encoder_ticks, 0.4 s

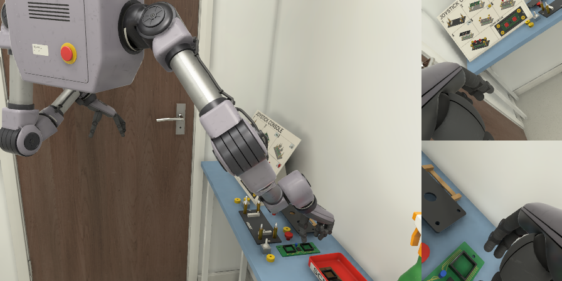R joints -36 47 84 0 -27 75, 267 -621 860, 1 -2 -100, 77 -63 2, 38, tips 15 20 125, 23 73 126, 5 73 125, -11 40 66, -27 38 59. L joints -17 -2 139 25 -94 -39, 320 189 1019, 0 0 -100, -70 72 0, 96, tips 15 12 123, 26 -105 124, 5 -106 125, -16 -106 122, -40 -102 103. Torso joints 615. Base. Camera -721 -684 1484, 87 37 -34, 41 -91 6
1642,2582,3003,2045,1746,2901,38,15,20,125,23,73,126,5,73,125,-11,40,66,-27,38,59,1851,2030,3632,2329,976,1609,96,15,12,123,26,-105,124,5,-106,125,-16,-106,122,-40,-102,103,615,0,0,2048

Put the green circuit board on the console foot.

1657,2631,3005,2506,1880,2258,37,14,20,124,23,73,126,5,74,125,-11,40,66,-27,38,58,1851,2029,3632,2329,975,1608,96,15,12,123,26,-105,124,5,-106,125,-16,-106,122,-40,-102,103,615,0,0,2048
